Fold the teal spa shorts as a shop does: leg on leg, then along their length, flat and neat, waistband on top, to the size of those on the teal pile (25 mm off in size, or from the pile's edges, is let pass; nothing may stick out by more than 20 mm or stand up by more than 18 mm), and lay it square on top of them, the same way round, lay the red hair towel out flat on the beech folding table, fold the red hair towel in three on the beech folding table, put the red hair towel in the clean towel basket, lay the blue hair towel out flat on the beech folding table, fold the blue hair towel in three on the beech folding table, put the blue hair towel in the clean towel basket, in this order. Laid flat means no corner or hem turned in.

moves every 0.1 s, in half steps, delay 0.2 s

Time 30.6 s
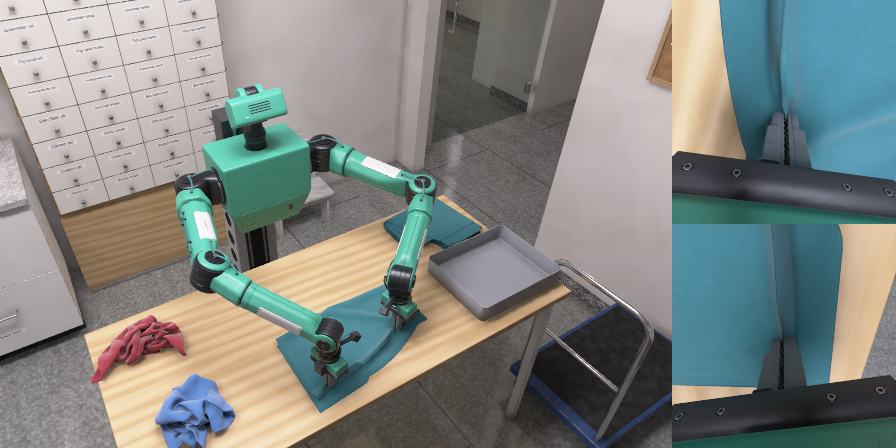C538 R492838487500600500569500428002e410754522 L546837541500600500431500572002e570764631

R503480494 L504482491
R504486491 L508488489
R508494485 L512496484
R512500480 L514498479
R514506479 L514504479
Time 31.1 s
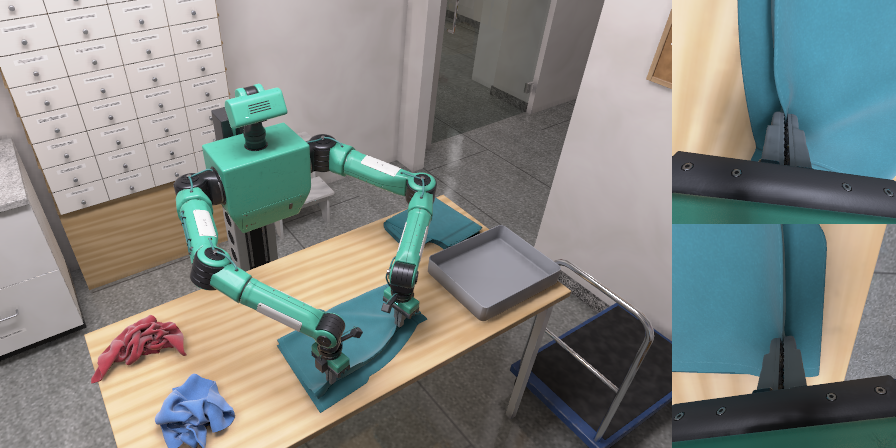C538 R493832485500600500569500428002e411752522 L548832539500600500431500572002e569762630

R510510481 L512506480
R507514487 L509510484
R504516491 L508514489
R502516495 L503516494
R499514498 L501514497
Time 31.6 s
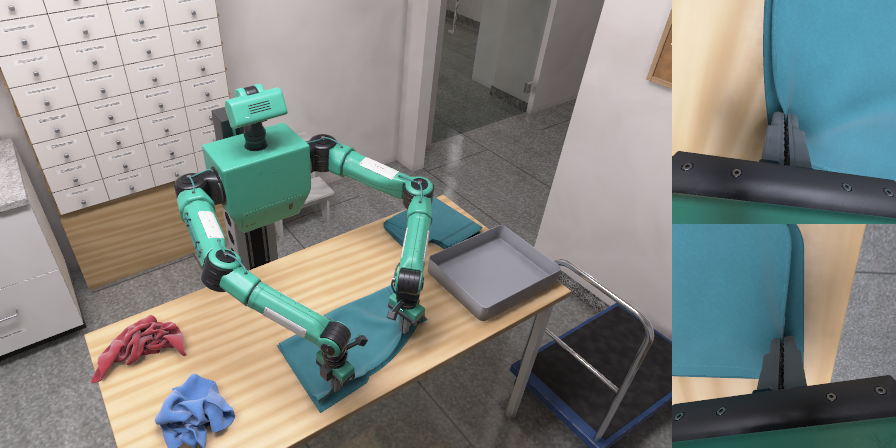C538 R497835480500600500569500428002e417756525 L551834533500600500431500572002e567763626

L500508500
R498500501
L498498501
hold
R499498503500500500538 L498498501500500500538
R497498504 L497498504
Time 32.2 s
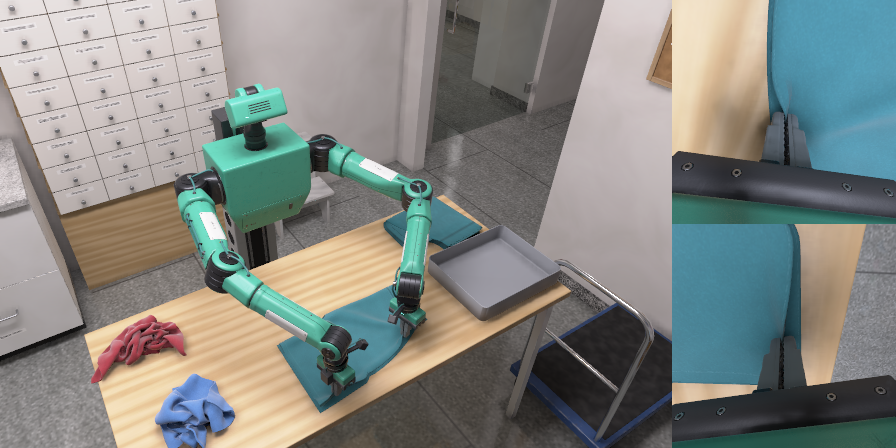C538 R497838480500600500569500428002e419758526 L552837533500600500431500572002e566765625

R495498507 L497498506
hold
hold
hold
hold
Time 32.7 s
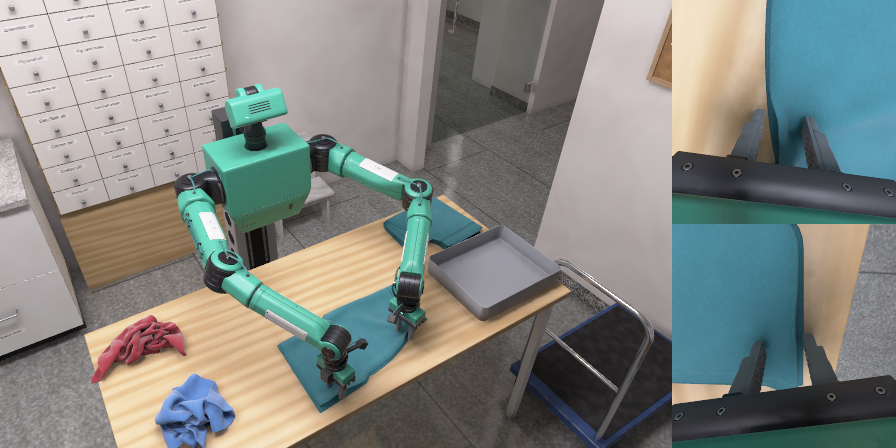C538 R497838480500600500569500428040e418758525 L552837533500600500431500572040e566765625

hold
hold
hold
R496498502
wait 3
R496478505 L496478502
R495458507 L496458505
R492444511499496498500 L493444508500496500500
R493446513500490500500 L490446512500490500500
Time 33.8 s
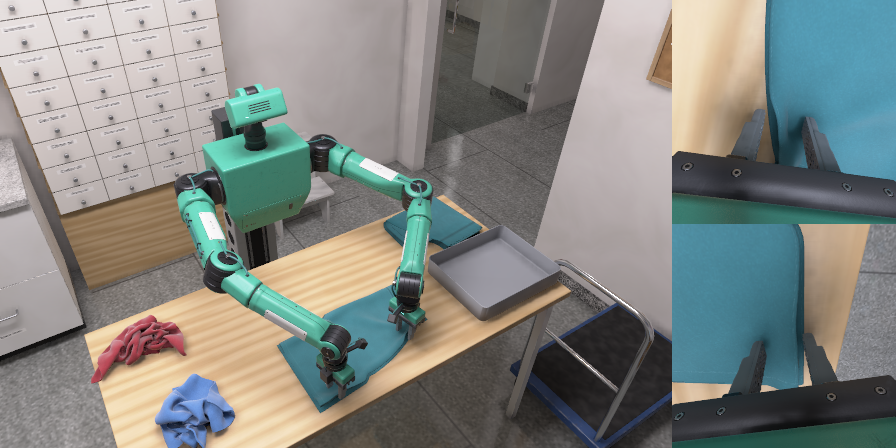C538 R497837480500600500569500428040e418757525 L551835533500600500431500572040e566764625

R494450514500482500500 L488452516500480500500
R498456517500472500500e496476500 L481460524500472500500
R499460519500468500500e496474502 L472462529500468500500
R499462519500466500500 L466464534500466500500
R500466521501466502500 L458470541500466500500
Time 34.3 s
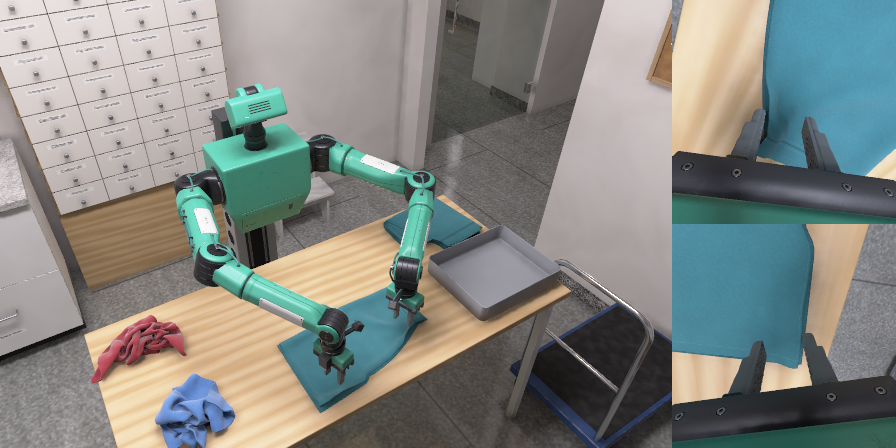C538 R496824483500600500578499437040e413748523 L549823537500600499422500563040e569758629

R503472523501468502500 L452474546500468500500
R507476526500468500500 L446478552502468499500
R507480526500468500500e505500502 L442482556502468499500e509486518
R509484525500470500500e509498504 L438486558500470500500e509488516
R509490525500472500500 L439490555500472500500
